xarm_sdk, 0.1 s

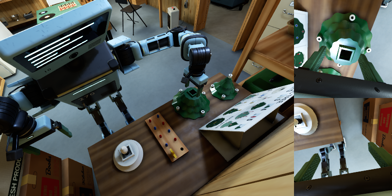R 384 -199 276, 0 0 -100, 0 -100 0, 110. L 427 453 164, 0 0 -100, -100 2 0, 75. Base. Camera 746 67 727, -58 22 -78, 51 85 -13
right.set_servo_cartesian([383.5, -198.8, 275.7, -179.9, 0.0, 0.0])
right.set_gripper_position(850)
left.set_servo_cartesian([427.2, 452.6, 163.8, -179.9, 0.0, -91.1])
left.set_gripper_position(576)
base.move(0.0, 0.0, 0.0)

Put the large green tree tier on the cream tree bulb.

left.set_servo_cartesian([416.7, 469.9, 160.8, -179.9, 0.1, -91.6])
